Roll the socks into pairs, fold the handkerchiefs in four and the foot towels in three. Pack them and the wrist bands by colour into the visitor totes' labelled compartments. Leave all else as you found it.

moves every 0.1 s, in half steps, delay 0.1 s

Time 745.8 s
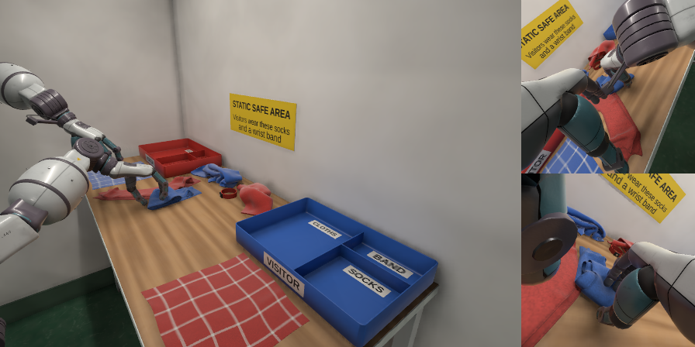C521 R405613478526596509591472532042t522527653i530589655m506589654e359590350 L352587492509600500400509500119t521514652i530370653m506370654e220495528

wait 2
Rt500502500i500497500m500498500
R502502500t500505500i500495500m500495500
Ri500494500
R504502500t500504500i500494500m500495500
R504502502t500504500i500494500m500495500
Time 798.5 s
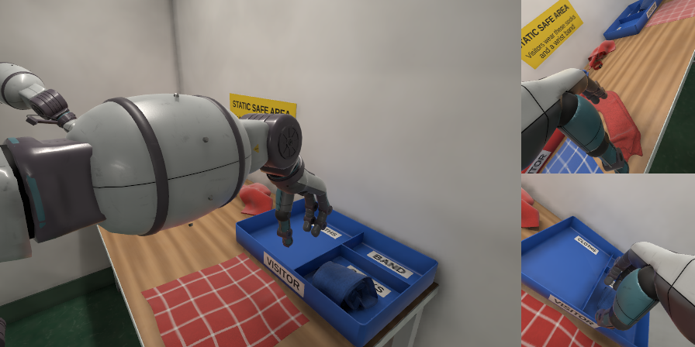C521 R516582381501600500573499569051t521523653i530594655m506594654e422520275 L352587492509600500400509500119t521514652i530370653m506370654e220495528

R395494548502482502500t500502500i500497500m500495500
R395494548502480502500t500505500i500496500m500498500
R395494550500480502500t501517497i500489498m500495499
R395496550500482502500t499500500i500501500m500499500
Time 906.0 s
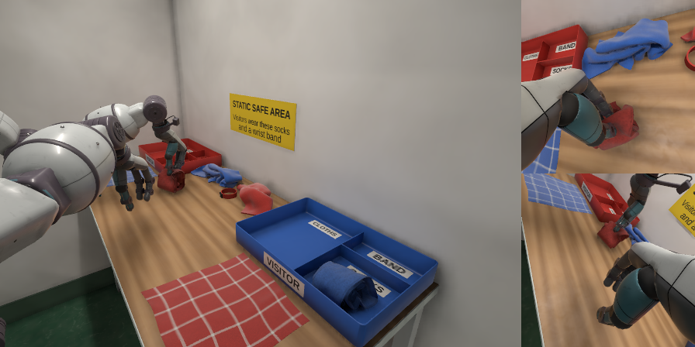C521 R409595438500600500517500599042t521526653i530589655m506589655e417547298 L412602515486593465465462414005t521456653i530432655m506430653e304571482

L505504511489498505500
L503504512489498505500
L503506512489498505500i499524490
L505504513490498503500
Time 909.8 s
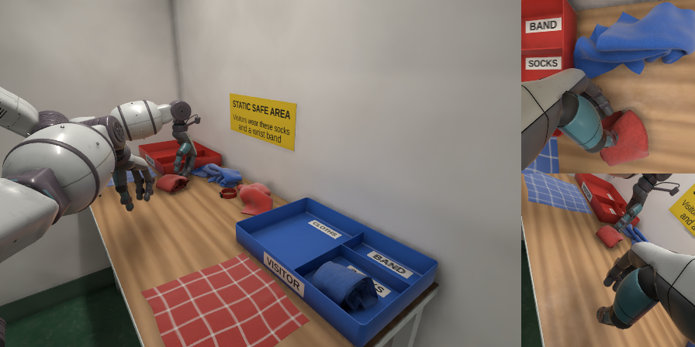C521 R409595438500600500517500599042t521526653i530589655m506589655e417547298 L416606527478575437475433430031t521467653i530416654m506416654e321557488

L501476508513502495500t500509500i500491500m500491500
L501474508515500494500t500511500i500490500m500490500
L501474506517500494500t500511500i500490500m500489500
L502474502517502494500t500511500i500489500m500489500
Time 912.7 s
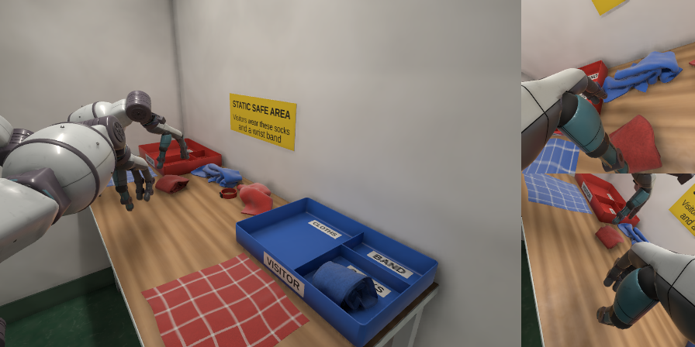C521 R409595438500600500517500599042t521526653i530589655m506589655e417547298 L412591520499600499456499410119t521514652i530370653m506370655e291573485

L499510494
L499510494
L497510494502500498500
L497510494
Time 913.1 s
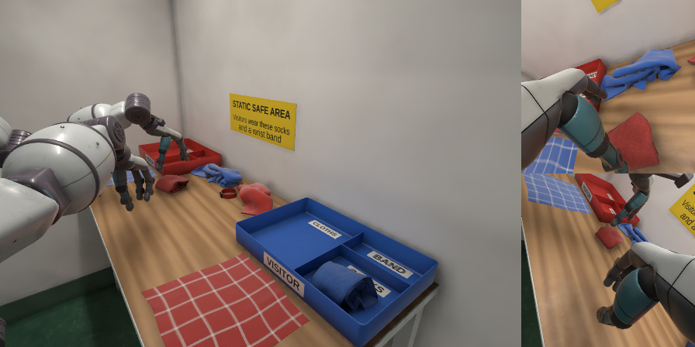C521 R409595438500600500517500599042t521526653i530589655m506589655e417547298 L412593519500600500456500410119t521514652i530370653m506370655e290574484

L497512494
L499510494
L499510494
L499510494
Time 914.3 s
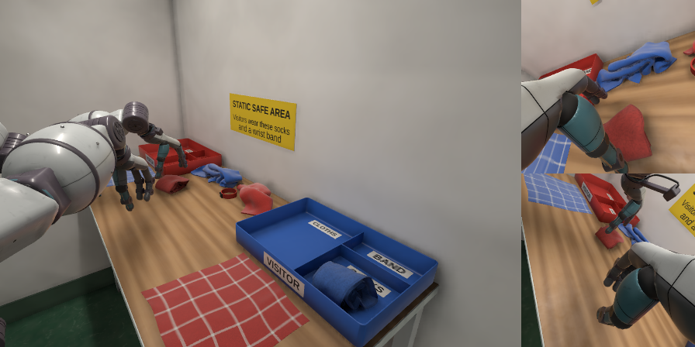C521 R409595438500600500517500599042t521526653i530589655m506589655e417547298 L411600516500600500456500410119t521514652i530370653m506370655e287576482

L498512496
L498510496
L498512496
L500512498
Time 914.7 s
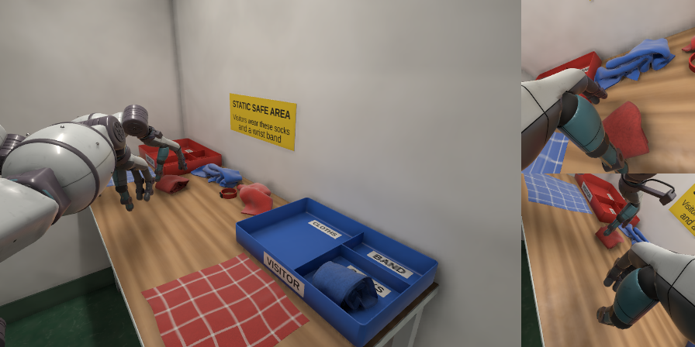C521 R409595438500600500517500599042t521526653i530589655m506589655e417547298 L411602515500600500456500410119t521514652i530370653m506370655e287577481

L500512500
L500510500
L500512500
L500512498
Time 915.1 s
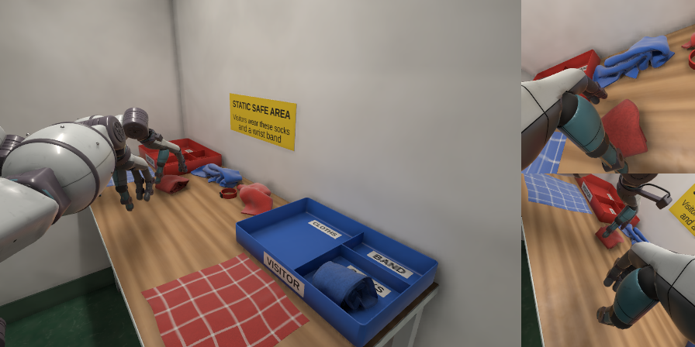C521 R409595438500600500517500599042t521526653i530589655m506589655e417547298 L411605515500600500456500410119t521514652i530370653m506370655e286577480

L500512498
L500512500
L498512500
L498512500
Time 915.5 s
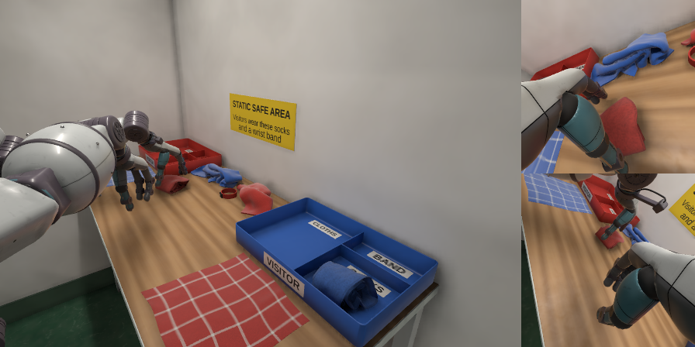C521 R409595438500600500517500599042t521526653i530589655m506589655e417547298 L411607515500600500456500410119t521514652i530370653m506370655e286578479

L500512498
L500512498
L500512500
L500512500
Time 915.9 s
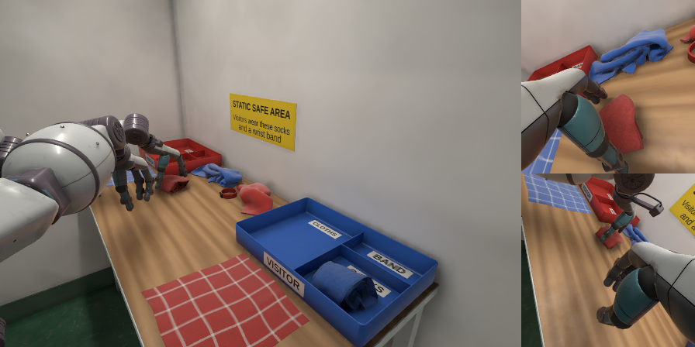C521 R409595438500600500517500599042t521526653i530589655m506589655e417547298 L410610514500600500456500410119t521514652i530370653m506370655e285578479

L500512500
L500512500
L500512500
L500512498
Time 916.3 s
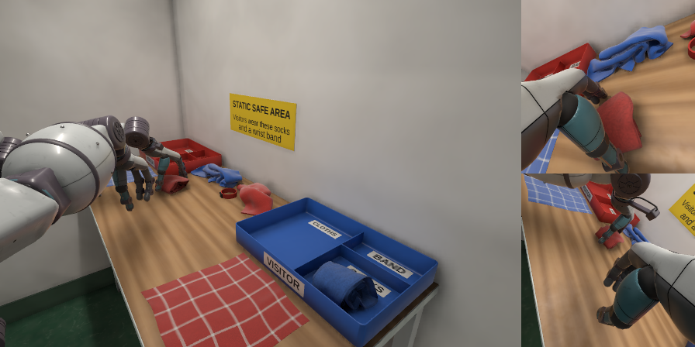C521 R409595438500600500517500599042t521526653i530589655m506589655e417547298 L410613514500600500456500410119t521514652i530370653m506370655e285579478

L500512498
L500508500
L500504500
hold
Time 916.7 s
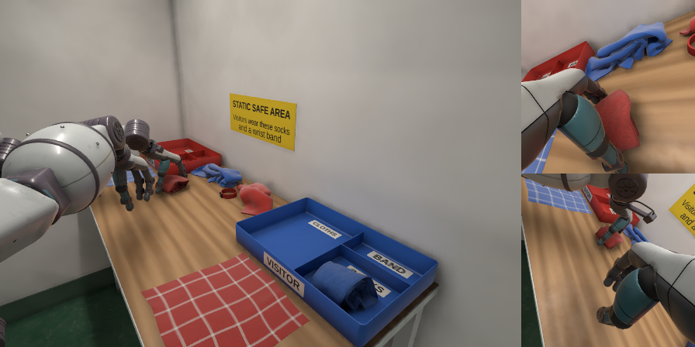C521 R409595438500600500517500599042t521526653i530589655m506589655e417547298 L410614514500600500456500410119t521514652i530370653m506370655e285579477

hold
Lt500492502i500503501m500504500
Lt500489501i500507501m500507499
Lt500487501i500510501m500510500
Lt500489500i500510500m500510500
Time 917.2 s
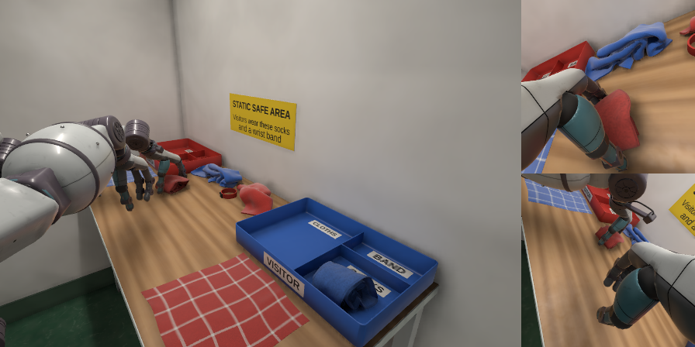C521 R409595438500600500517500599042t521526653i530589655m506589655e417547298 L410614514500600500456500410105t521503653i530378655m506377654e285579477

Lt500489500i500509500m500510501
Lt500489500i500509500m500511500
Lt500489500i500510500m500511500
Lt500489500i500511500m500511500
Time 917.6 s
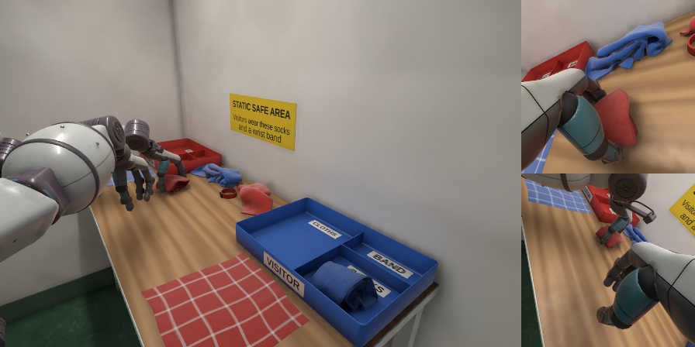C521 R409595438500600500517500599042t521526653i530589655m506589655e417547298 L410614514500600500456500410078t521489653i530390655m506391655e285579477

Lt500490500i500511500m500510500
Lt500491500i500511500m500511500
Lt500492500i500511500m500511500
Lt500492500i500511500m500511500
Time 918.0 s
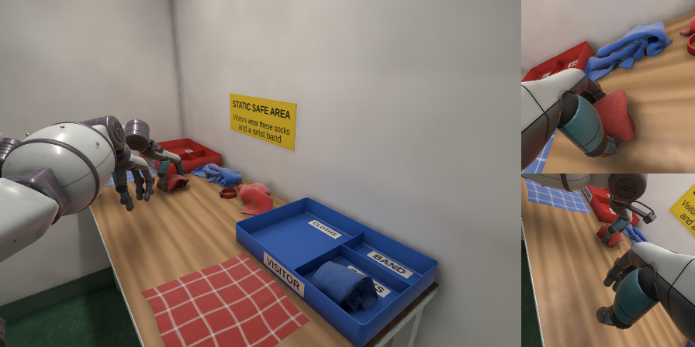C521 R409595438500600500517500599042t521526653i530589655m506589655e417547298 L410614514500600500456500410053t521478653i530404655m506405655e285579477

Lt500491500i500511500m500511500
Lt500491500i500511500m500511500
Lt500490500i500511500m500511500
Lt500489500i500511500m500511500
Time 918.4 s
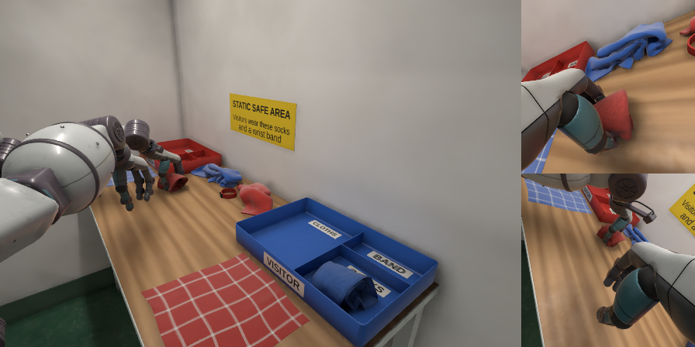C521 R409595438500600500517500599042t521526653i530589655m506589655e417547298 L410614514500600500456500410031t521469654i530418655m506418655e285579477

Lt500488499i500507499m500506499
Lt500494499i500506499m500505499
Lt500498499i500504499m500502499
Lt501488496i500510497m500505498
Lt502477493i499516495m500508497
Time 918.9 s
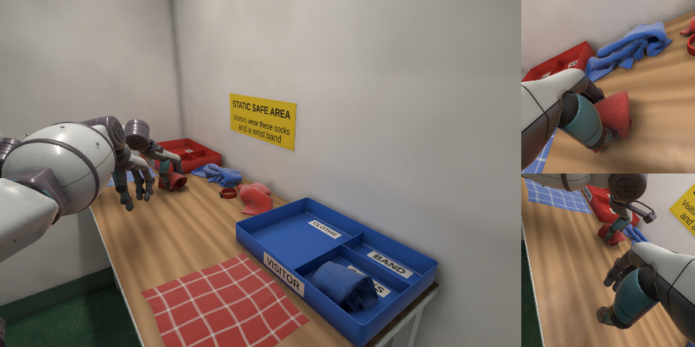C521 R409595438500600500517500599042t521526653i530589655m506589655e417547298 L410614514500600500456500410019t521464654i530424655m506425655e285579477

Lt503472490i499519493m500509496
Lt503474491
Lt503476492i500517494
Lt503477492i500516494
Lt503478493m501506498
Lt502480493i500515495
Lt502481494i500514495
Lt502482495i499513496
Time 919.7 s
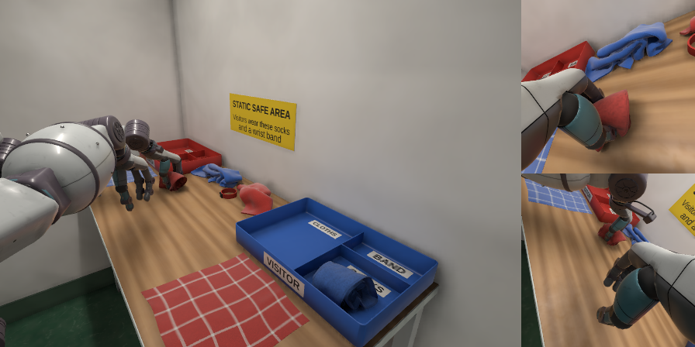C521 R409595438500600500517500599042t521526653i530589655m506589655e417547298 L410614514500600500456500410013t521460653i530426655m506427654e285579477

Lt502483495m500505498
Li499512496
Lt502484495i500512496
Lt501485496
Lt501486496i500511497m500504499
hold
hold
Lt501487497i500510497
Lt501488497
Lt501489497i500509497
Li500508497
Lt501490498m500503499
hold
hold
hold
Li500507498
Lt501491498
hold
hold
Lt501492498i499507498
hold
Li499506498
Lm500502499
hold
hold
Li500507498m501503499
Lt501491498
hold
Lm500503499
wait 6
L500484500t501487496i500510497m500504498
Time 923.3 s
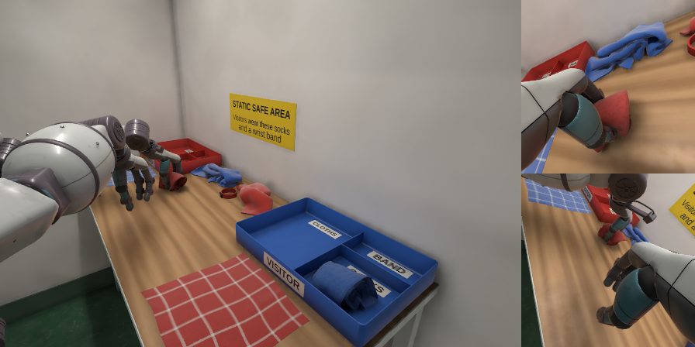C521 R409595438500600500517500599042t521526653i530589655m506589655e417547298 L410614514500600500456500410015t521461654i530425655m506427655e285579477

L500464502t502483495i500513496m500506498e500492514
L500444504500502498500t502483495e504488521
L497438510500504500500t502482495e503486523
L494436519500506500500t501483495e501482528
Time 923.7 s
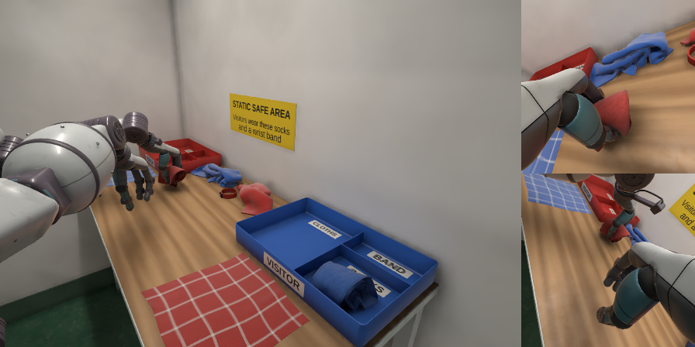C521 R409595438500600500517500599042t521526653i530589655m506589655e417547298 L410604515501600501455501411013t522460653i530426655m506428655e285577481

L490438531500508502500
L488444545498510502500t501484495
L485450555498512500500t501485496i499511497
L484458563500514500500
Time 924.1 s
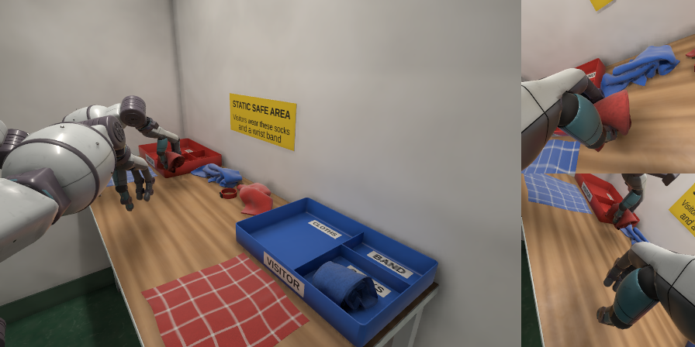C521 R409595438500600500517500599042t521526653i530589655m506589655e417547298 L408592523500600500449500414013t522460653i530426655m506428655e284572488

L486468567500516500500
L487482571498516500500t501486496
L485494573498518500500t501487497i500510497m500504498
L485498577500518500500t500488497
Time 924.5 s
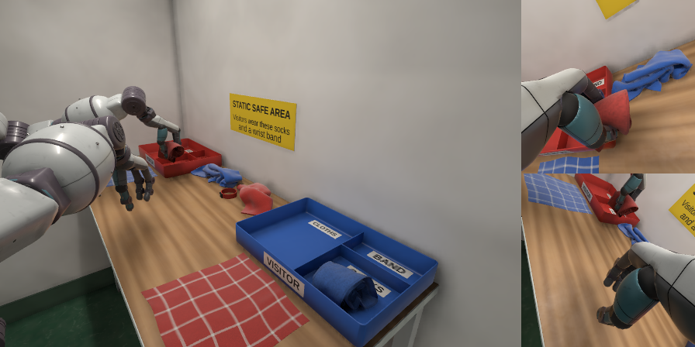C521 R409595438500600500517500599042t521526653i530589655m506589655e417547298 L405588538500600500439500421013t522460653i529426655m506428655e280567496

L484500579500518498500
L484502579500516498500t500489497i500509497
L485504577500516498500m501503499e480470534
L485502577500518498500
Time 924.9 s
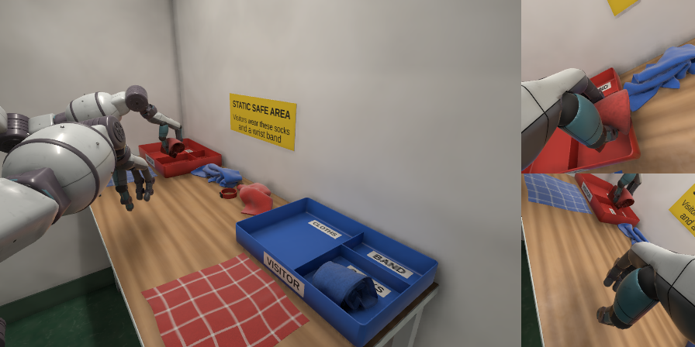C521 R409595438500600500517500599042t521526653i530589655m506589655e417547298 L402588554500600500429500429013t523461654i529426655m506428655e276561503

L487502577500518498500t499490498i500508498
L488502569500516500500
L489502561500514500500t499490497
L490500547500510498500t499490497
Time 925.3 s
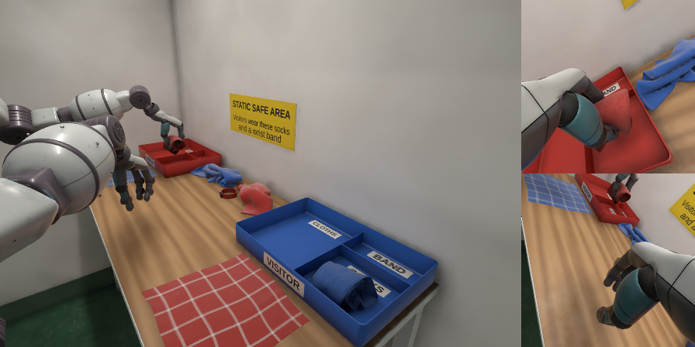C521 R409595438500600500517500599042t521526653i530589655m506589655e417547298 L400588569500600500421500438014t523461654i529426656m506428655e275555509

L492502533500508498500t499491498i500508498
L496500518t499492498
L499498508t499491498
Lt499492498i500507498
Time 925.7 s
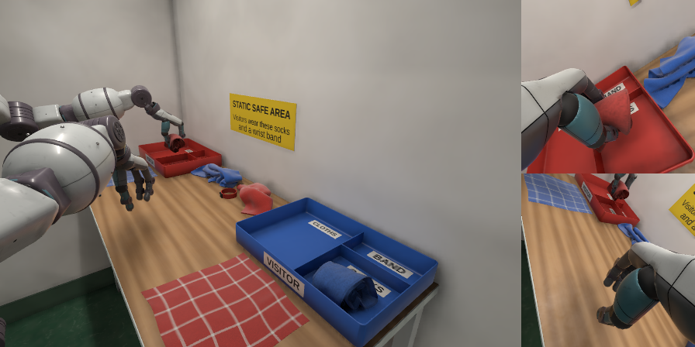C521 R409595438500600500517500599042t521526653i530589655m506589655e417547298 L399589574501600500419500441014t523461654i530426656m506428655e275553510

Lm500502499
Lt499493498i500506498
hold
hold
Lt499491498i500507498
Lt499490498i500508498m500503499
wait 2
L500504500t499491498i500507498
L500508500500500502500t499492498i500506498
L500512500t499493498m500502499
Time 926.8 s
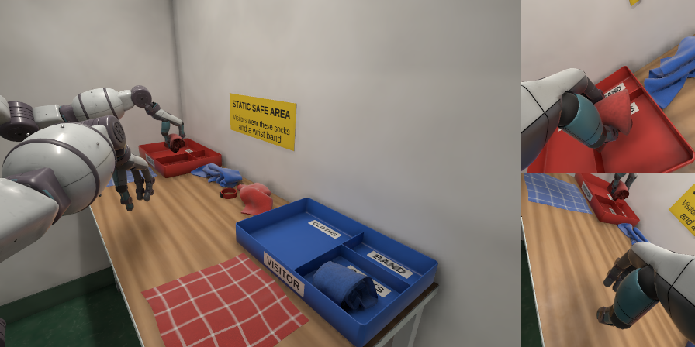C521 R409595438500600500517500599042t521526653i530589655m506589655e417547298 L399589574500600500419500441014t523461654i530426656m506428655e275553510

L500510500498500502500t499494498i500505498
L500512500
L500512500t499493498i500506498
L500512498500500502500t499489498i500508498m500503499
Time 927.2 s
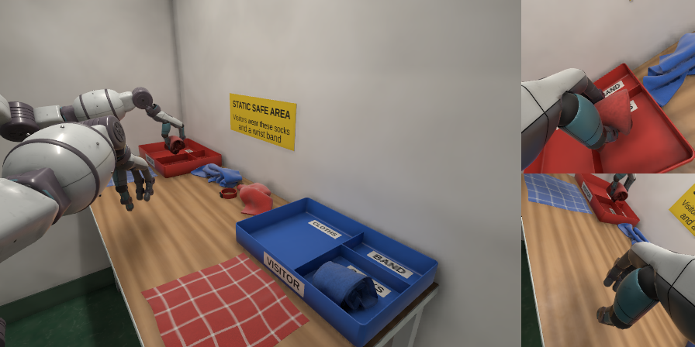C521 R409595438500600500517500599042t521526653i530589655m506589655e417547298 L399592574499600499419499441015t523462654i530426655m506429655e276554510

L500512498t500486497i499510497m500504498
L502510500500502502500
L500512500t499488497i500509497
L500512500498500502500t499490498i500508498m500503499
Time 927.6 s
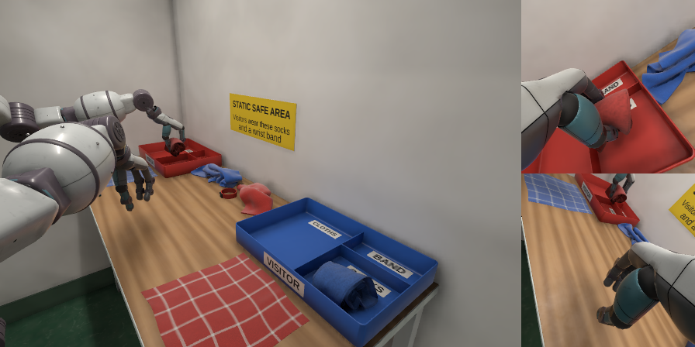C521 R409595438500600500517500599042t521526653i530589655m506589655e417547298 L399594573498600499419498441013t523461654i529426656m506429655e276554510

L500514498t499491498i500507498
L500512500t499492498m500502499
L500512500500500502500t499493498i500506498
L500512500
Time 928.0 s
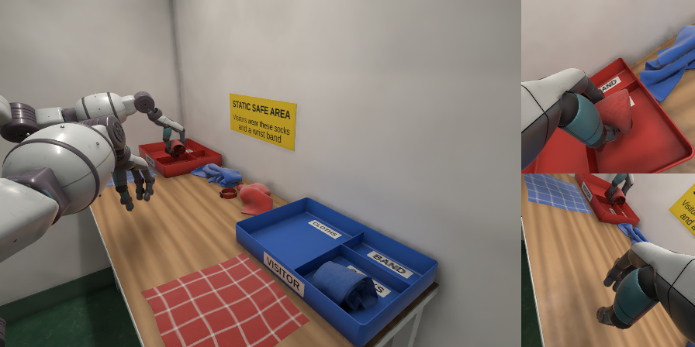C521 R409595438500600500517500599042t521526653i530589655m506589655e417547298 L399597573497600498419496441014t523461654i530426656m505429655e277554509

L500510498t499494498
L500512500500500502500
L500512500498500502500t499492498
L500512500t499489498i500507498m501503499
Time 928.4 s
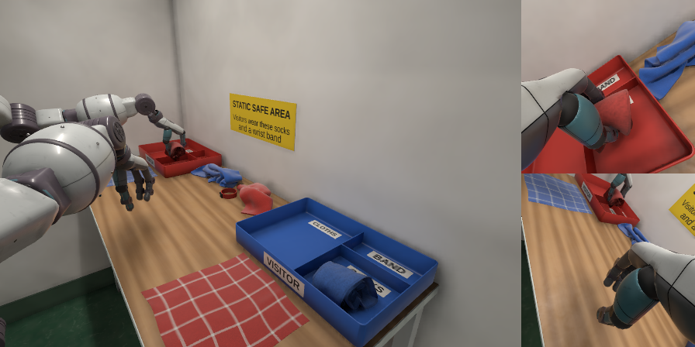C521 R409595438500600500517500599042t521526653i530589655m506589655e417547298 L399599573496600497420495441015t523462654i530427655m505429655e278555509

L498512500t499487497i500509497
L500512500500502502500m500504499
L500510500t499489498i499508498m500503499
L500510500500500502500t499490498i499507498
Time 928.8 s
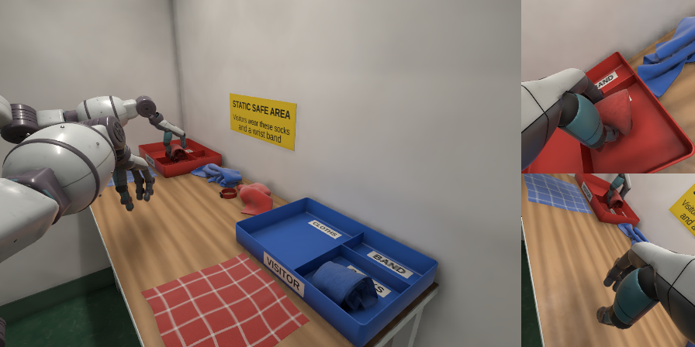C521 R409595438500600500517500599042t521526653i530589655m506589655e417547298 L399602573495600497419494441013t523461654i530427655m506429655e279555509

L500514500t499491498
L500512500498500502500t499492498i500507498
L500510500t499493498i500506498m500502499
L500510500
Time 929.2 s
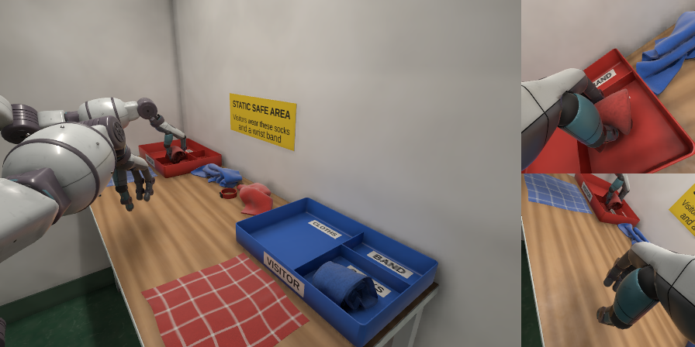C521 R409595438500600500517500599042t521526653i530589655m506589655e417547298 L398604573494600496419492441014t523462654i530426656m506429655e280555508

L500514500t499493498
L500512500500500502500t499494499i500505499
L500512500
L502510500
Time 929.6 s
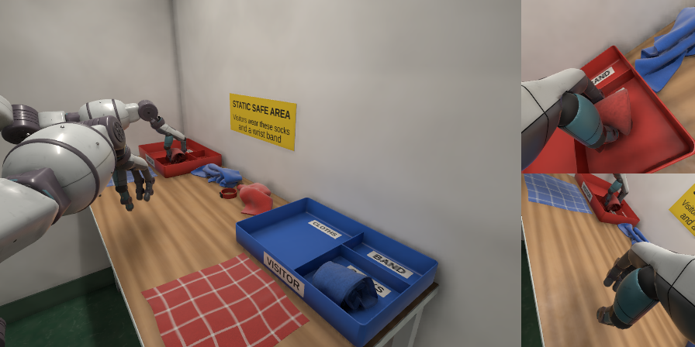C521 R409595438500600500517500599042t521526653i530589655m506589655e417547298 L398607573493600495420491441015t523462654i530426656m506429655e280555508

L500512500
L500512500
L500512500498500502500
L500512500
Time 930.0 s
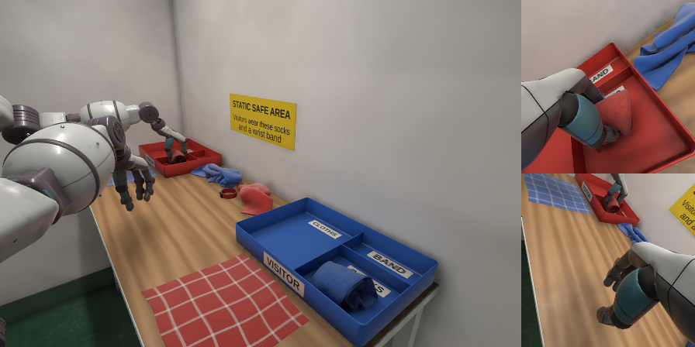C521 R409595438500600500517500599042t521526653i530589655m506589655e417547298 L399609573493600495420491441015t523463655i530426656m506429655e281556507

L500510500
L500512500
L500510500
L500506500
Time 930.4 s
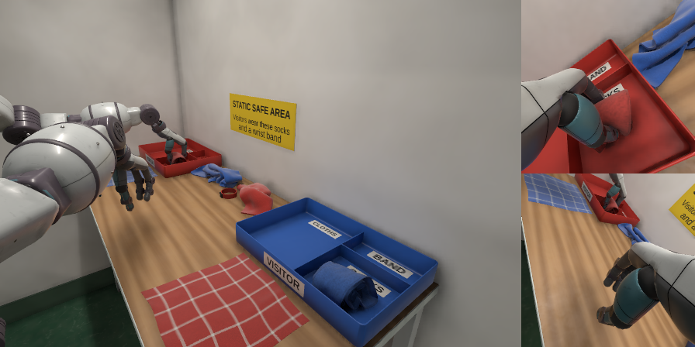C521 R409595438500600500517500599042t521526653i530589655m506589655e417547298 L399612573492600494420490441015t523463655i530426656m506429655e282556507

hold
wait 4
L500502500
hold
hold
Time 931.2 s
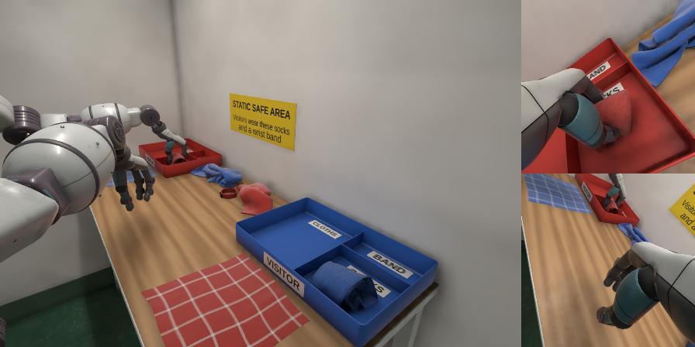C521 R409595438500600500517500599042t521526653i530589655m506589655e417547298 L399612573492600494420490441015t523463655i530426656m506429655e282556507

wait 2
Lt499501500i500497500m500494501
L500498500t498518500i500479501m500479502
Lt499531499i500471500m500465500
L502498502502500498500t500530498i500468498m500473499
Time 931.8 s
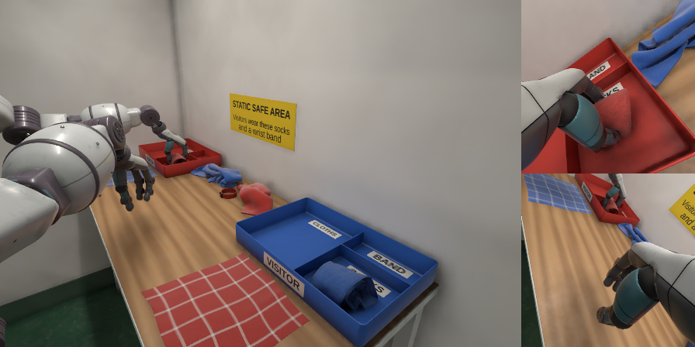C521 R409595438500600500517500599042t521526653i530589655m506589655e417547298 L399612573492600494420490441051t521479655i530407657m506408657e282556507

Lm500483498
L502498500500500498500t500507499m500490499
L502498500500500496500
L500498500
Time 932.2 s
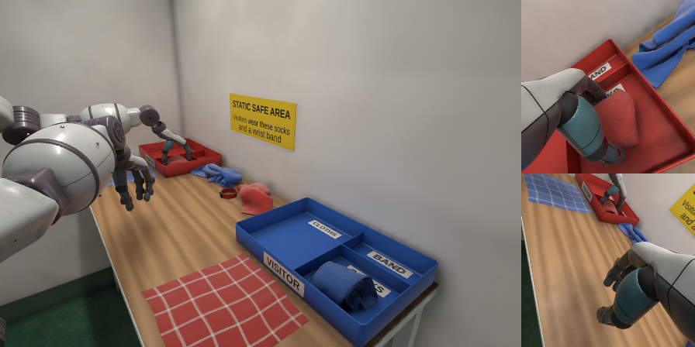C521 R409595438500600500517500599042t521526653i530589655m506589655e417547298 L399612574494600495420492441089t521497653i530387655m506388655e281557506

L500500500502500498500
L500496502
L500498500502500498500
L500498500
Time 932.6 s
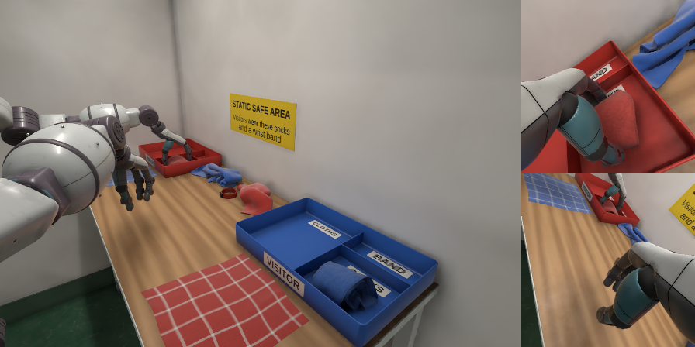C521 R409595438500600500517500599042t521526653i530589655m506589655e417547298 L399611574495600497419494441089t521497653i530387655m506387655e280557506

L502500500500500498500
L502498502500500498500
L500498502502500498500
L500498500502500498500
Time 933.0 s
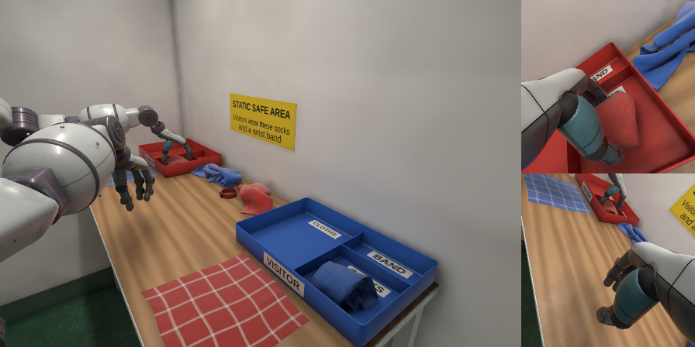C521 R409595438500600500517500599042t521526653i530589655m506589655e417547298 L399611574496600497419495441089t521497653i530387655m506387655e280557506

L500498500502500498500
hold
L500498500500500498500
L500498500500500496500
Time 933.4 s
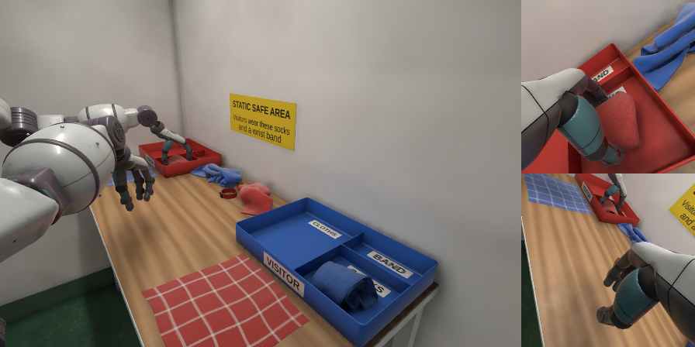C521 R409595438500600500517500599042t521526653i530589655m506589655e417547298 L400611574497600498419497441089t521497653i530387655m506387655e279558506

hold
L500500500502500498500
hold
hold
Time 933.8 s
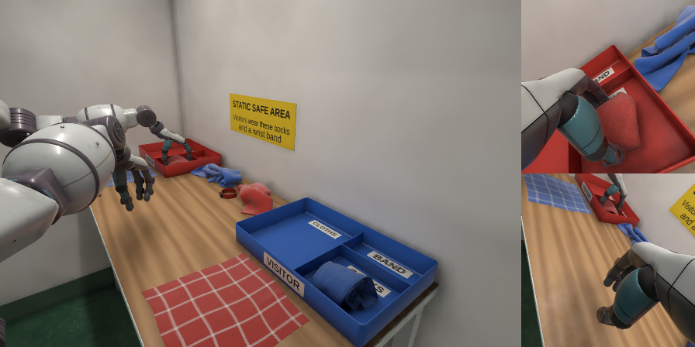C521 R409595438500600500517500599042t521526653i530589655m506589655e417547298 L400610574499600500419499441089t521497653i530387655m506387655e278558506

L500500500
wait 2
L500480500500500498500t500503500i500497500m500497500
L500460500t500504500m500496500
L500436500502502498500i500497500
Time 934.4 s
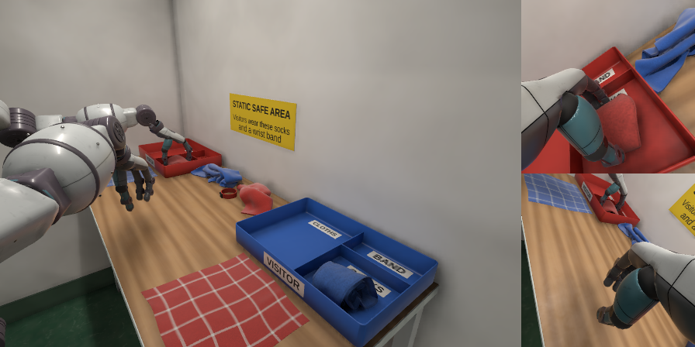C521 R409595438500600500517500599042t521526653i530589655m506589655e417547298 L400606574500600500419500441094t521499653i530385655m506385655e277558506

L502426496500506500500
L503418492500510500500
L504422486500514500500
L504438486500512500500
